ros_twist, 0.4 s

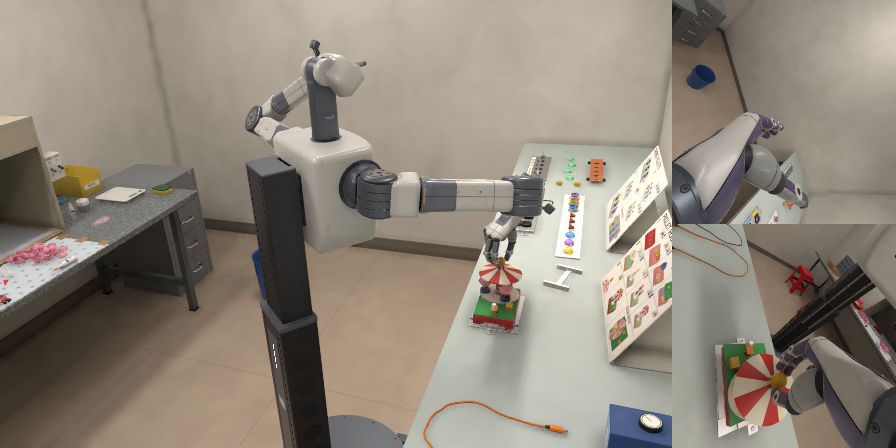R 502 -170 163, 0 1 -100, -100 -1 0, 27, tips 15 26 124, 24 68 126, 6 68 126, -10 41 63, -21 39 57. L 377 445 661, 99 10 3, 8 -93 36, 96, tips 15 12 123, 21 -106 124, 4 -106 125, -13 -107 122, -28 -104 102. Base. Camera -532 -1302 990, 37 83 -42, 89 -44 -8

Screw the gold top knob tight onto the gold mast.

right_twist: {linear: {x: -0.002, y: 0.002, z: -0.001}, angular: {x: 0.01, y: 0.01, z: 1.90}}
right_gripper: {position: 0.027}
right_thumb: {thumb_x: 0.000, thumb_y: 0.000, thumb_z: 0.000}
right_index: {index_x: -0.002, index_y: 0.000, index_z: 0.000}
right_middle: {middle_x: 0.000, middle_y: 0.000, middle_z: 0.000}
right_ring: {ring_x: 0.000, ring_y: 0.000, ring_z: 0.000}
right_little: {little_x: -0.001, little_y: -0.002, little_z: 0.002}
left_twist: {linear: {x: 0.000, y: 0.000, z: 0.000}, angular: {x: 0.00, y: 0.00, z: 0.00}}
left_gripper: {position: 0.096}
left_thumb: {thumb_x: 0.000, thumb_y: 0.000, thumb_z: 0.000}
left_index: {index_x: 0.000, index_y: 0.000, index_z: 0.000}
left_middle: {middle_x: 0.000, middle_y: 0.000, middle_z: 0.000}
left_ring: {ring_x: 0.000, ring_y: 0.000, ring_z: 0.000}
left_little: {little_x: 0.000, little_y: 0.000, little_z: 0.000}
cmd_vel: {linear: {x: 0.000, y: 0.000}, angular: {z: 0.000}}
